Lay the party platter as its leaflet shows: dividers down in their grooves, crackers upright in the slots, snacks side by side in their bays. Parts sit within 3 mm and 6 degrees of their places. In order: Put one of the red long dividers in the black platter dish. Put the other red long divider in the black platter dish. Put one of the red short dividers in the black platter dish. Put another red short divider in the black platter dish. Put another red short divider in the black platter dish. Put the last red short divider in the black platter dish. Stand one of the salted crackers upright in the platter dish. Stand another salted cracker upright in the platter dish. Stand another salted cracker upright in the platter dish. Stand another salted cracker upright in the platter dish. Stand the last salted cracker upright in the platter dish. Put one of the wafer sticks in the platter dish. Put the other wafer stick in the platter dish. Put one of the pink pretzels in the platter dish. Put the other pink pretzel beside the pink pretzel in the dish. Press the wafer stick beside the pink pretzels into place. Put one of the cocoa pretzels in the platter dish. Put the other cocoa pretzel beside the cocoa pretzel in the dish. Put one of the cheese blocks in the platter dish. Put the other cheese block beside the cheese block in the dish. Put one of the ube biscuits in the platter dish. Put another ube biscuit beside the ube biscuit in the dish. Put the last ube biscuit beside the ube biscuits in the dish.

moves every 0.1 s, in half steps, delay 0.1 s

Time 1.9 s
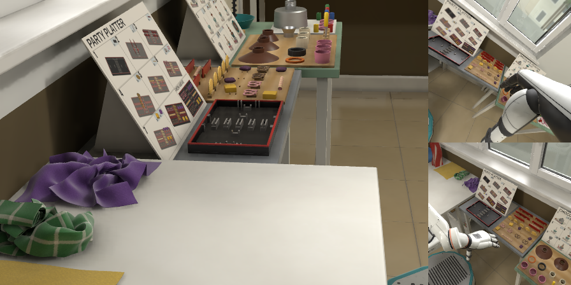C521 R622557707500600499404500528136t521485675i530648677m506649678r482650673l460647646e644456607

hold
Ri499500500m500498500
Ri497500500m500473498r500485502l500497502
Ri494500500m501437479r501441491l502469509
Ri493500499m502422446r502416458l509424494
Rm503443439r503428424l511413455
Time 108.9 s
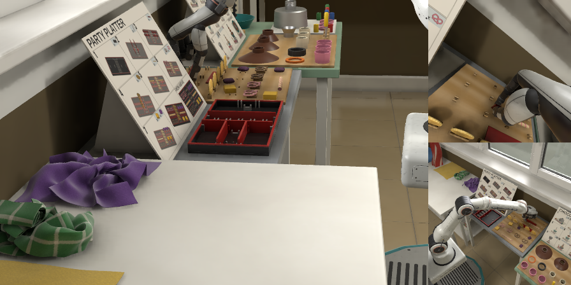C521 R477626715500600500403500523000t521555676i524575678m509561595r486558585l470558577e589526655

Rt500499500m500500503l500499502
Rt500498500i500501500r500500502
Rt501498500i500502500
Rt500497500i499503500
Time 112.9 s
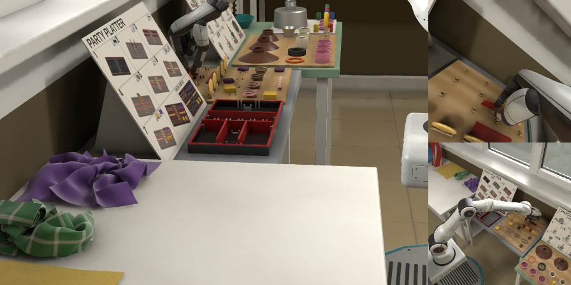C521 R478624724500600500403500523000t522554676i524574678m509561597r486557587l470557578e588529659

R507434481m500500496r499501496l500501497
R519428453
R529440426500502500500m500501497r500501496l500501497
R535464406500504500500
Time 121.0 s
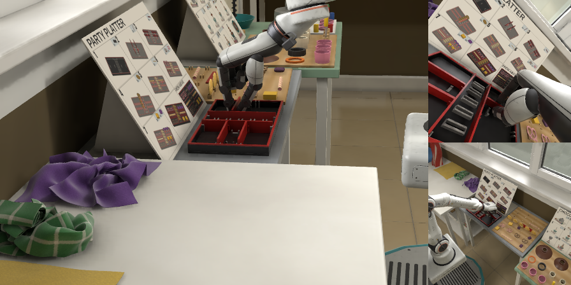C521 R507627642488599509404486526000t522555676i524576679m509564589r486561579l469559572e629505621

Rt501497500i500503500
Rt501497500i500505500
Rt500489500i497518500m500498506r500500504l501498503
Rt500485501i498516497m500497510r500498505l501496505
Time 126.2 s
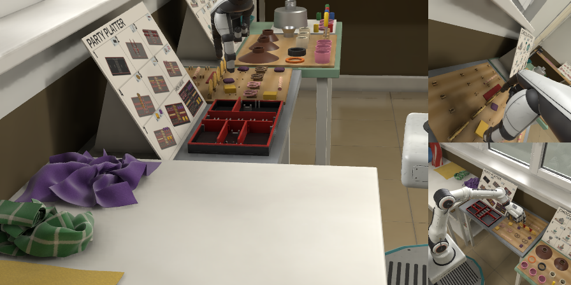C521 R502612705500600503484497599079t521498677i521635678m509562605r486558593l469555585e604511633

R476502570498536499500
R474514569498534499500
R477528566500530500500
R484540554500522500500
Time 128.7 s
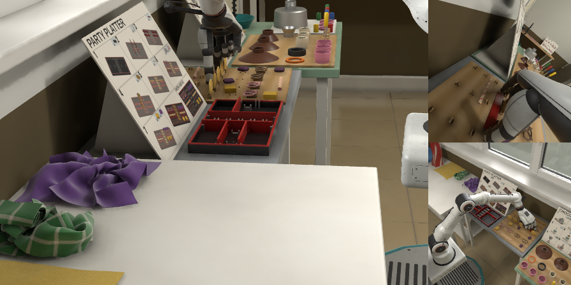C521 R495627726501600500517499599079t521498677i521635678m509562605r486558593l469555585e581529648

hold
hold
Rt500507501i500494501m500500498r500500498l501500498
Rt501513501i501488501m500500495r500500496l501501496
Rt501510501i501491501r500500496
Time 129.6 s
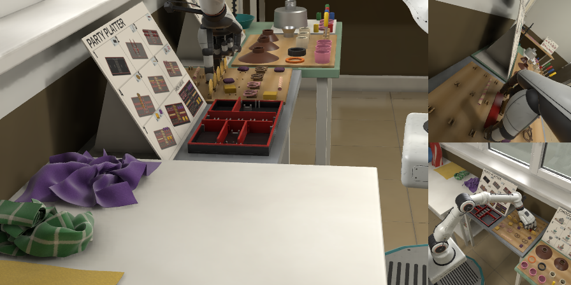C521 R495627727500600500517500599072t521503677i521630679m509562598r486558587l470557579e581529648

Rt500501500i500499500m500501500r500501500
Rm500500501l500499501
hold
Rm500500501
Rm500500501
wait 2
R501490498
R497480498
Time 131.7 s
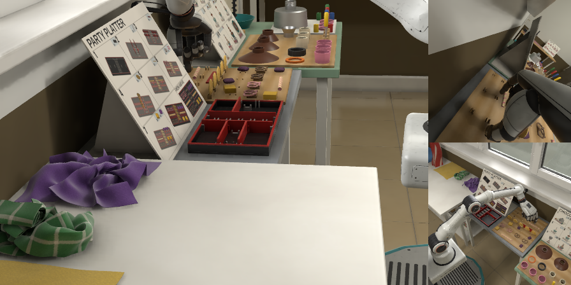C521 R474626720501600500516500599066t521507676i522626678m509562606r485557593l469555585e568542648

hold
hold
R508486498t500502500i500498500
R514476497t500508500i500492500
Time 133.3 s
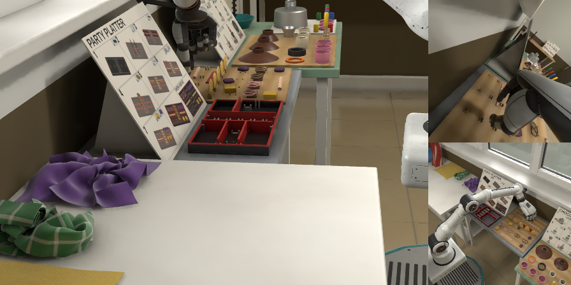C521 R478621720501600500516500599022t522534676i522594678m509562604r486557593l470555584e571538647

Rt500508498i500492498m500500498r500500498l500500498e500506500
R503496499t500503500i499500500m499500500r500499500l500500499e501512498
Rm500500501l501500500e503520499
Rm500500502r500500501l500500501e501524498
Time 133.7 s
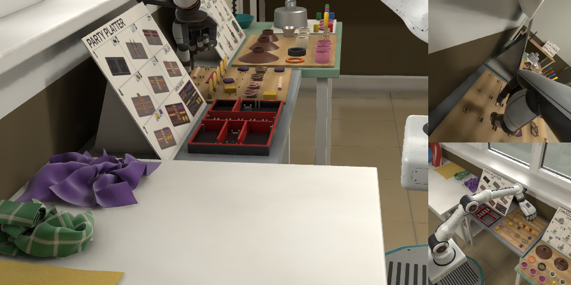C521 R478621720501600500516500599017t522539676i522593678m509562604r486557593l470555584e572539647

Re501528498
R500496500i500501500e501534498
Re501538498
Rl501500500e501538498
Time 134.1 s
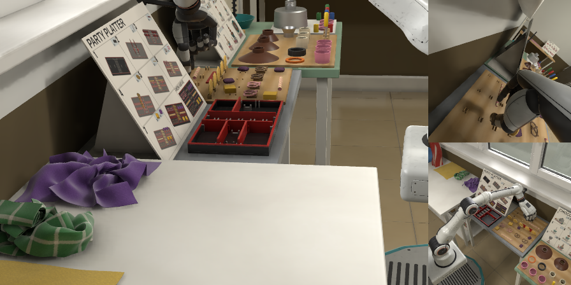C521 R478621720501600500516500599020t521537677i522596678m509562606r486557594l469555585e572544647

Re501538498
Re501538498
R503498499e500540500
R503498499500500500500e500536500
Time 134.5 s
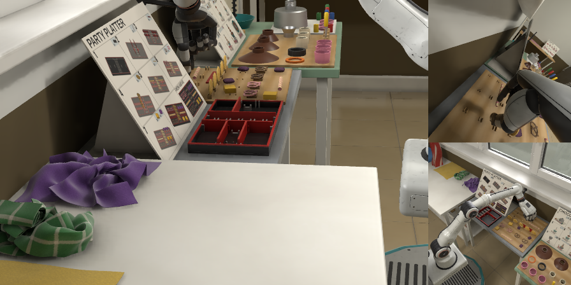C521 R478621720501600500516499599020t521537677i522596678m509562606r486557594l470555585e573552646

Re500532500
Re497526501
R500500500e497520501
Re497514501
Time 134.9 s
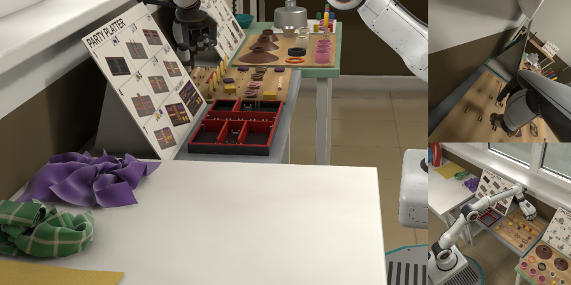C521 R478621720501600500516499599020t521537677i522596678m509562606r486557594l470555585e573559646

hold
hold
hold
R515500481501506498500
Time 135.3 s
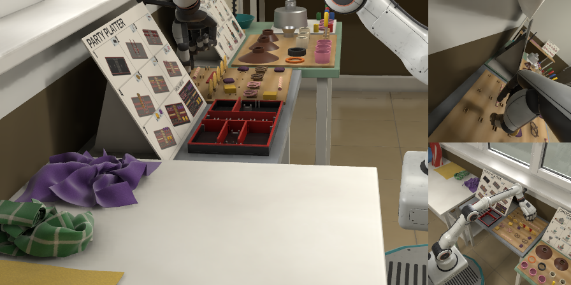C521 R478621720501600500516499599020t521537677i522596678m509562606r486557594l470555585e573561646

R527502462499512497500
R531502451499514497500
R531502451499514494500
R531502451499514494500
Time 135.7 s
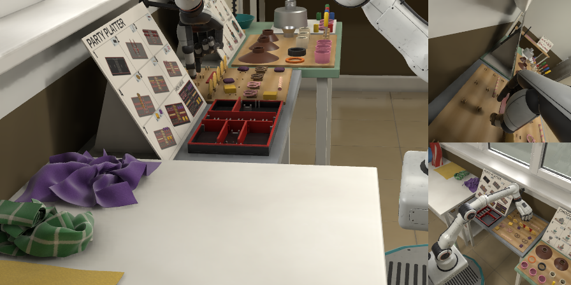C521 R483622712502600500524499597020t521537677i522596678m509562606r486557594l470555585e575557643

R530504453499514494500
R527504462498512496500
R520502473498508496500
R511500483498504496500
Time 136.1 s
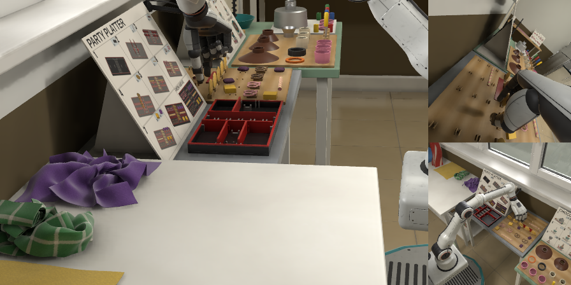C521 R488622703504600500533499595020t521537677i522596678m509562606r486557594l470555585e578553639

R504498493
hold
hold
hold
R502514504498502499500
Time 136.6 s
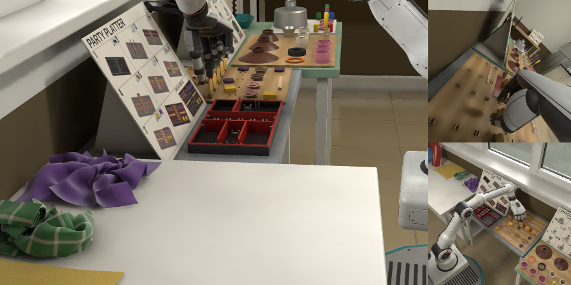C521 R489622702506600499534499594020t521537677i522596678m509562606r486557594l470555585e578553638

R503526507
R505524510
R506510513
R505502518
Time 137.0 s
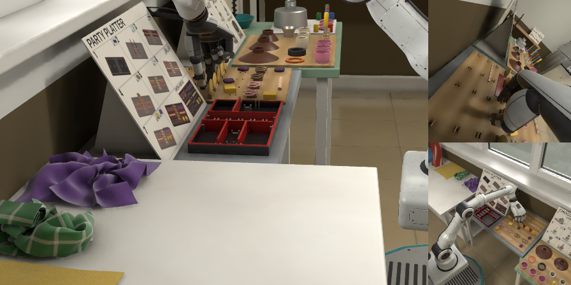C521 R490627703507600498534500594020t521537677i522596678m509562606r486557594l470555585e577554639

R503500521
R505500522
R505500522
R505500522
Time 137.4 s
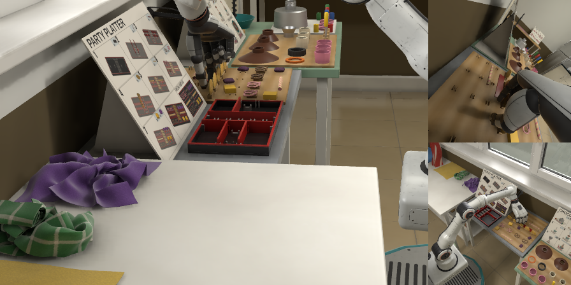C521 R490627707506600498534500594020t521537677i522595678m509562606r486557594l470555585e577554641

R505500518t500499500i499502500
R503500509
R502500504
hold
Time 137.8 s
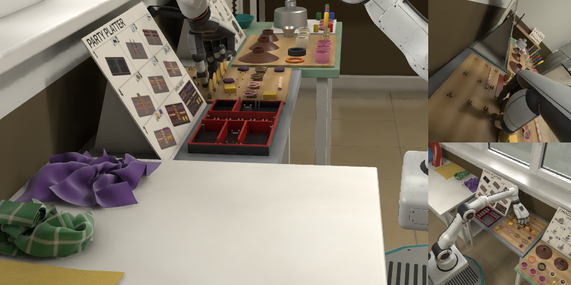C521 R491627711506600498534500594021t521536677i521596678m509562606r486557594l470555585e577555643

hold
Rt500501500
Ri499502500
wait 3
R504500512t500502500
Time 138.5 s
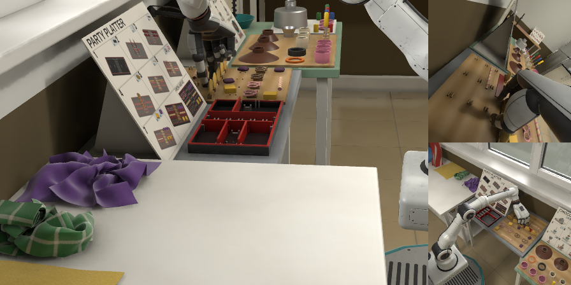C521 R491627711506600498534500594022t521536677i521597678m509562606r486557594l470555585e577555643

R506500523
R506500528i500500501
R505500525i501499500
R505500525t501501500
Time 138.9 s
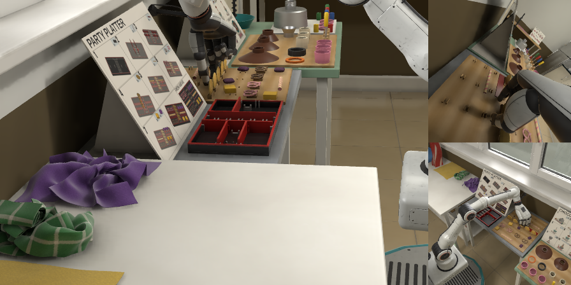C521 R492627716506600498535500594020t521537677i521596678m509562606r486557594l470555585e577556644

R507500526t500499500
R506498528i499501500
R505498525501500503500i499502501
R504494519i499501500
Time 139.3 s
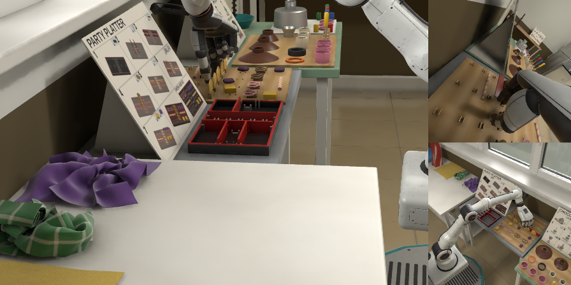C521 R493627722506600498534500594021t521537677i522595678m509562606r486557594l470555585e576557647

R503488514
R500482507
R498478499
R498482496
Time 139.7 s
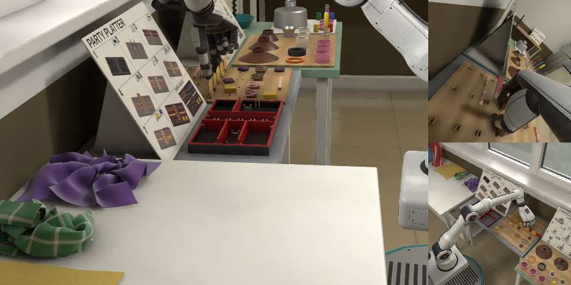C521 R493624724505600498534500594021t521536677i521596678m509562606r486557594l470555585e576558648

R499492497
hold
hold
hold
R504474500501498498500
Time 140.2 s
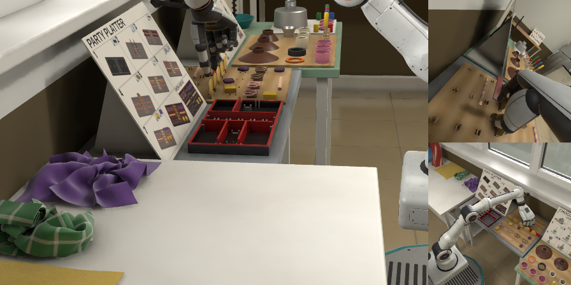C521 R492623724505600498534500594021t521536677i521596678m509562606r486557594l470555585e576558648

R511452502501494498500
R525448506503484495500
R540464509506474490500
R542478508509468487500
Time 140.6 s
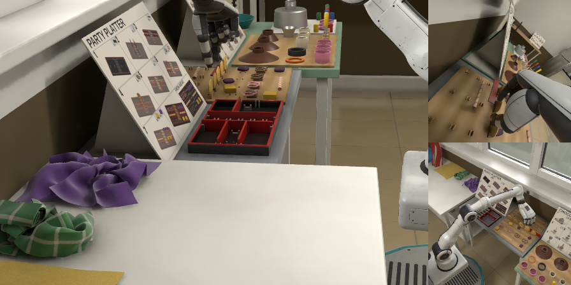C521 R495616725508600500529498596021t521536677i521596678m509562606r486557594l470555585e579555647

R540488509509468487500
R538496510508468488500
R538498510508468488500
R537498509509466487500
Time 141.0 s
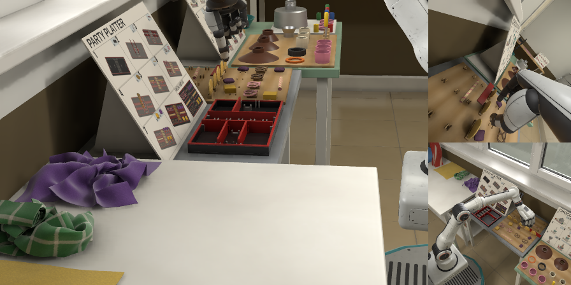C521 R504613727517598508504491600021t521536677i521596678m509562606r486557594l470555585e590545643

R532498509508468488500
R527498510508468488500
R524498511509466489500
R523498512509466489500
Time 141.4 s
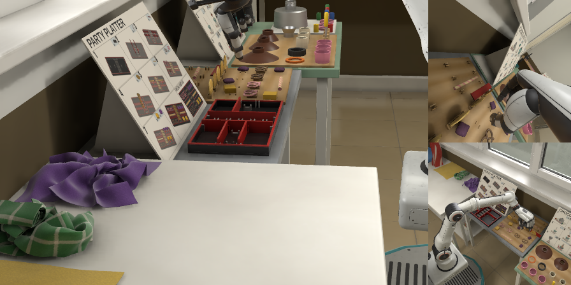C521 R511613730523595519478487597021t521536677i521596678m509562606r486557594l470555585e599539639

R519498515508468488500
R514498516508468488500
R509500515508468488500
R506498516508468488500
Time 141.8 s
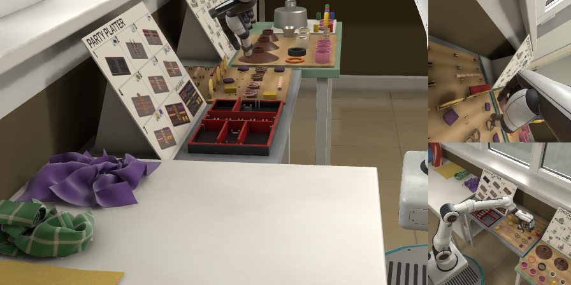C521 R515613734526591531452485586021t521536677i521596678m509562606r486557594l470555585e606536637

R504500517508468488500
R498498518509468489500
R494500520509466489500
R490500522508466488500
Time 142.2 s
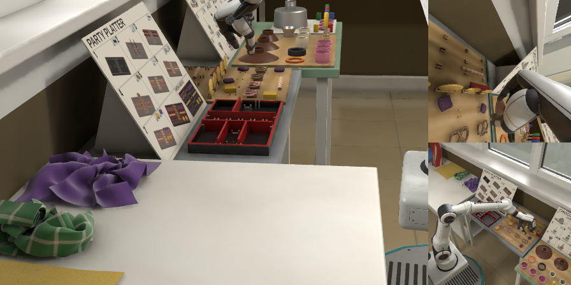C521 R515613739526587543431486571021t521536677i521596678m509562606r486557594l470555585e610535637

R486500522508468488500
R480498523506468490500
R478500524506466490500
R475502527508466488500
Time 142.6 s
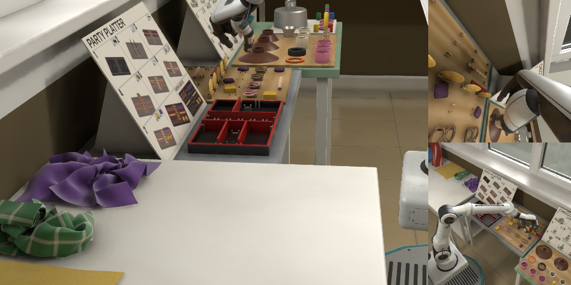C521 R512613744523582553414491551021t521536677i521596678m509562606r486557594l470555585e610535638

R470508528508468488500
R467520529508468491500
R468530532507470493500
R473540528504478493500
